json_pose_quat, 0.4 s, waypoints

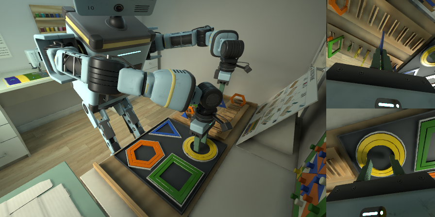R 619 -41 834, 1 -1 -100, 2 -100 1, 48. L 568 222 936, -6 4 -100, 27 -96 -5, 5. Base. Camera 790 -460 1253, -56 65 -51, 76 65 -1
{"right": {"position": [0.619, -0.041, 0.834], "rotation": [0.005, 1.000, 0.009, 0.006], "gripper": 0.048}, "left": {"position": [0.568, 0.222, 0.936], "rotation": [0.023, -0.990, -0.137, 0.025], "gripper": 0.005}, "base": [0.000, 0.000, 0.000]}

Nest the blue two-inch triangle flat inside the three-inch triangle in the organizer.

{"right": {"position": [0.587, -0.049, 0.858], "rotation": [0.026, 0.996, 0.033, 0.075]}, "left": {"position": [0.551, 0.174, 0.952], "rotation": [0.065, -0.919, -0.382, 0.071], "gripper": 0.000}}
